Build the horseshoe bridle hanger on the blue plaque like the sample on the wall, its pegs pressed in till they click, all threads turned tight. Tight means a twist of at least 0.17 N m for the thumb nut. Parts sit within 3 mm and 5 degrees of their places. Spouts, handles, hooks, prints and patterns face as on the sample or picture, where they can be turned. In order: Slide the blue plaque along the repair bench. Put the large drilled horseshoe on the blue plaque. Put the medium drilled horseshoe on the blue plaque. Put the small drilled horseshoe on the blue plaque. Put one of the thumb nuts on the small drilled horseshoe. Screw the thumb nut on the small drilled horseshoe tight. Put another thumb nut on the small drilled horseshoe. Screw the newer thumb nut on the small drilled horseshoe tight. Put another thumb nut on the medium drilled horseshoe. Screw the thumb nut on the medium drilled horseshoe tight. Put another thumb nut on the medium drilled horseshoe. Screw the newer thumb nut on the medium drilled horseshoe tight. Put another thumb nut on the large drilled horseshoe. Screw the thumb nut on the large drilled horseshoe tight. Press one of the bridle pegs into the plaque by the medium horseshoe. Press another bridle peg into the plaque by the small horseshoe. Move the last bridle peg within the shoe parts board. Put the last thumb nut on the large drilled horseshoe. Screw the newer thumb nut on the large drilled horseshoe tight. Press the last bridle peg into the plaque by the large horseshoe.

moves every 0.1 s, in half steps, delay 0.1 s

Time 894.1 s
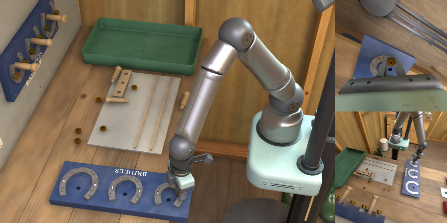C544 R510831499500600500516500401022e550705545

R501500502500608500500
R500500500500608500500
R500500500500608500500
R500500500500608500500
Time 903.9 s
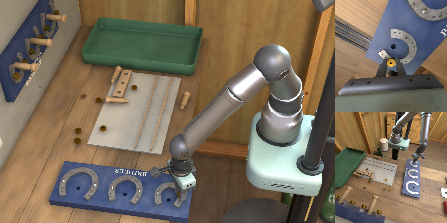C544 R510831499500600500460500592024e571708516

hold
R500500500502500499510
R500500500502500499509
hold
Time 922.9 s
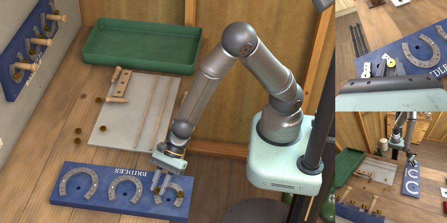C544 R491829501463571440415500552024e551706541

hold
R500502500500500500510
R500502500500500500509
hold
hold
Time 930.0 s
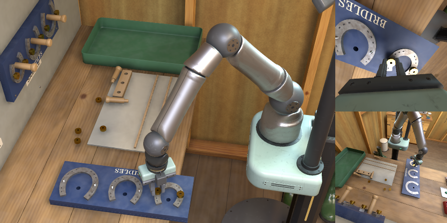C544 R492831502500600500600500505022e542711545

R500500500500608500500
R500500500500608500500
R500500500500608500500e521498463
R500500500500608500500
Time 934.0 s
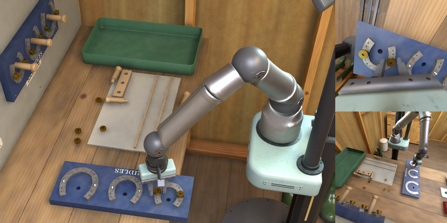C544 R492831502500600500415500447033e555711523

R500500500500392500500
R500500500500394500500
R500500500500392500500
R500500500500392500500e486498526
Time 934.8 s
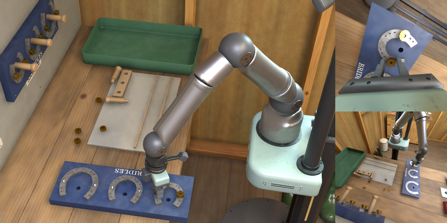C544 R491831502500600500553500415033e547710537

R500500500500392500500
R498500501500394500500
R500500500500392500500
R500500500500392500500
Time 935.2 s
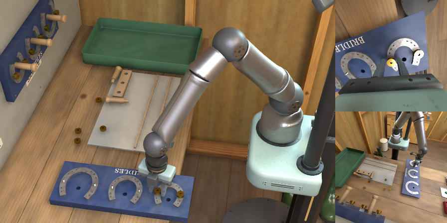C544 R491831502500600500598500482033e543711544

R501500502500392500500
R500500500500392500500
R500500500500394500500e482508525
R500500500500392500500
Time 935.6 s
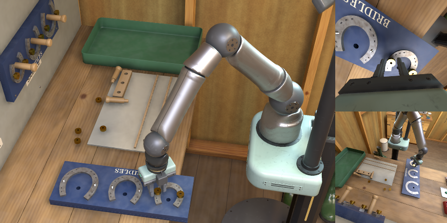C544 R491831502499600500572500569033e539712551

R502502499499392498500
R500502500499394498500
R500500500500392500500
R500500500500392500500
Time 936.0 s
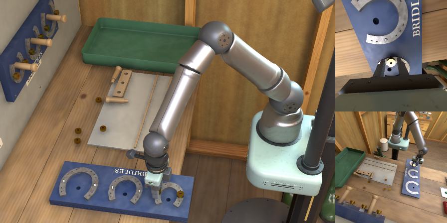C544 R492831502500600500508500600033e534716558

R500500500500392500500
R500500500498400501500
R500500500500438500500
R500500500500480500500
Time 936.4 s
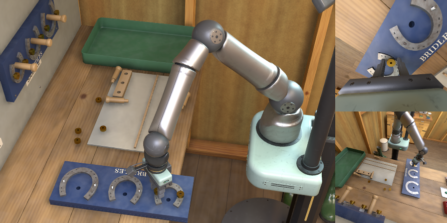C544 R492831502500600500436500577033e530719564

hold
R500500500500502500467
hold
R500500500500500500500
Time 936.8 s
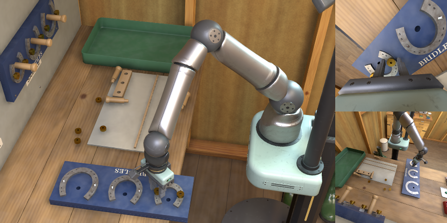C544 R492831502500600500434500575024e530719564

hold
R500500500500508500500
R500500500500546500500
R500500500500588500500
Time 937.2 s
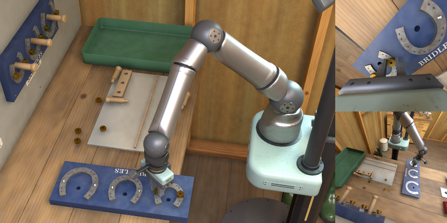C544 R492831502500600500440500580024e531718563

R500500500500606500500
R500500500500608500500
R500500500500608500500
R500500500500608500500
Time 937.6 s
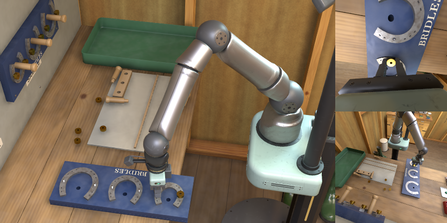C544 R492831502500600500526500597024e535714556

R500500500500608500500
R500500500500608500500e525486460
R500500500500608500500
R500500500502606499500
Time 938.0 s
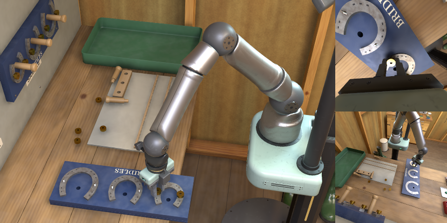C544 R492831502500600499589500545024e540712548

R500500500502606499500
R500500500502608499500
R500500500500608500500
R500500500500608500500
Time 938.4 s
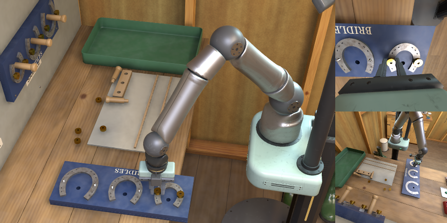C544 R492831502500600500597500475024e545710541

R500500500500608500500
R500500500500608500500
R500500500500608500500
R500500500500608500500
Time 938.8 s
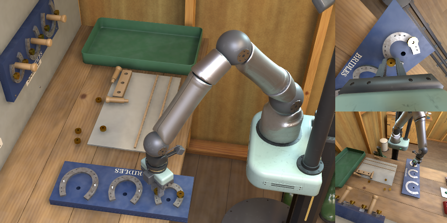C544 R492831502500600500546500411024e549710535

R500500500500608500500
R500500500500608500500
R500500500500608500500
R500500500500608500500
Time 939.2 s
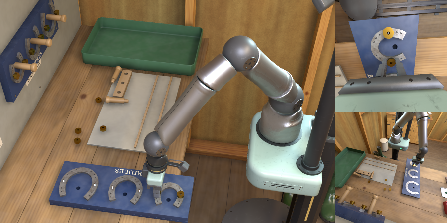C544 R492831502500600500465500407024e552710528

R500500500500608500500
R500500500500606500500
R500500500500608500500
R500500500500608500500
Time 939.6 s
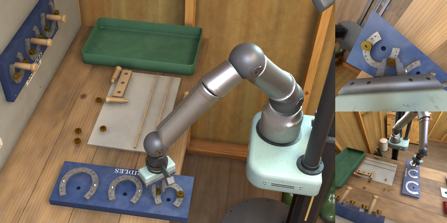C544 R492831502500600500407500464024e556712521

R500500500500608500500e520514460
R500500500500608500500
R500500500502608499500
R500500500502608499500
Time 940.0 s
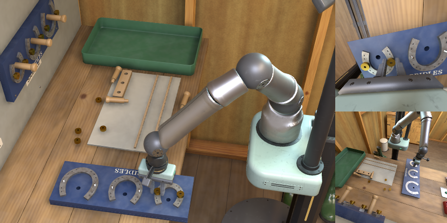C544 R492831502500600500411500545024e561715513

R500500500500608500500
R500500500500600500500
R500500500500560500500
R500500500500520500500
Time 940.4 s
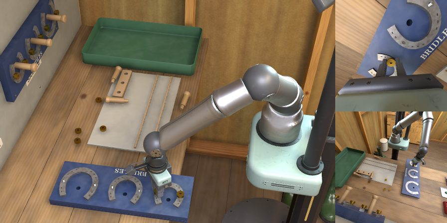C544 R492831502500600500467500594024e564718507

hold
hold
R500500500500498500510
R500500500500498500509
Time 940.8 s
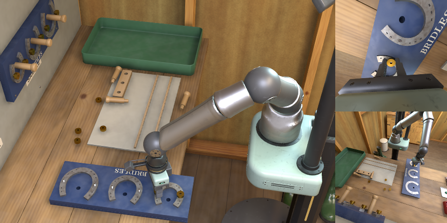C544 R492831502500600500470500595026e564719506

R500500500500500500500
hold
R500500500500492500500
R500500500500454500500
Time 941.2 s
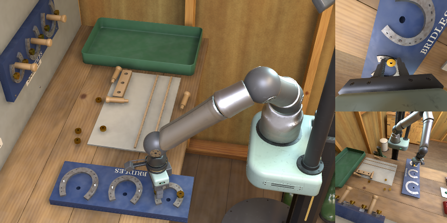C544 R492831502500600500468500595033e564718507

R501500502500412500500
R499500502500394500500
R500500500500392500500
R500500500500392500500
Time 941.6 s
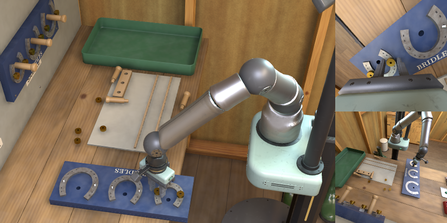C544 R492831502500600500412500547033e560715514

R500500500500392500500
R500500500500394500500
R500500500500394500500
R500500500499392498500
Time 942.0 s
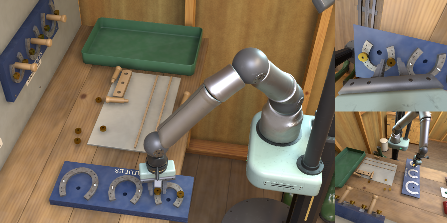C544 R492831502500600500406500466033e556712521

R500500500499392498500
R500498500500392500500
R500500500500392500500e488496526
R500500500500392500500
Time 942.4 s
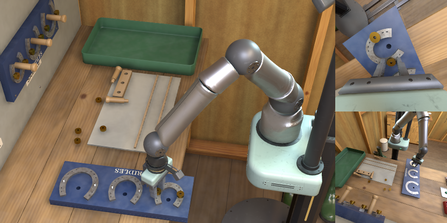C544 R492831502500600500462500407033e552711528

R500500500500392500500
R500500500500392500500
R500500500500394500500
R500500500500394500500
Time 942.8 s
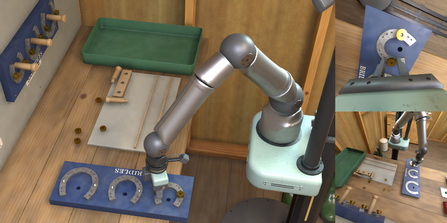C544 R492831502499600500552500415033e548710535

R500500500499392498500
R500500500499392498500
R500500500500392500500
R502500499500392500500
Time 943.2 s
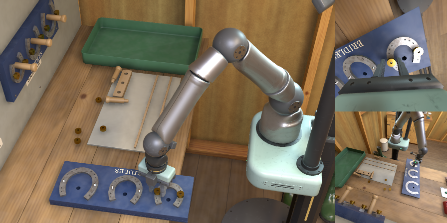C544 R492831502500600500596500472033e544711542

R500502500500392500500
R500502500500392500500
R500500500500392500500
R500498500500392500500
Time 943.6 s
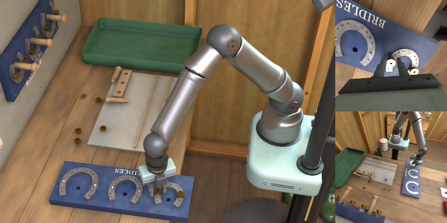C544 R492831502500600500585500553033e540712549

R500500500500392500500
R500502500500394500500e482510527
R500500500500394500500
R500500500500392500500
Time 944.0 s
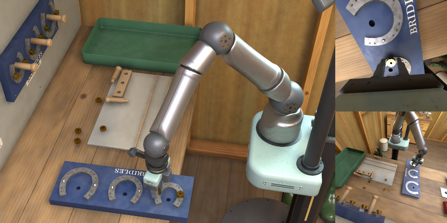C544 R492831502500600500518500598033e535715556

R500500500499392498500
R500500500499392498500
R500500500498400501500
R500500500498440501500
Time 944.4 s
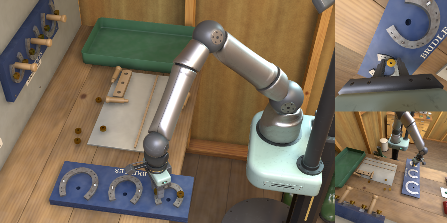C544 R492831502500600500441500581033e530719564

R500500500500480500500
hold
R500500500500500500467
R500500500
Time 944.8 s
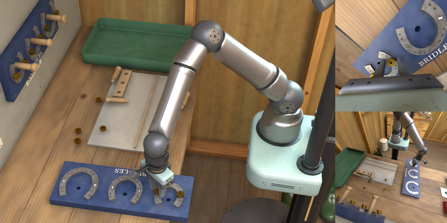C544 R492831502500600500434500575023e530719565

hold
hold
R500500500500508500500
R500500500500548500500
R500502500500588500500
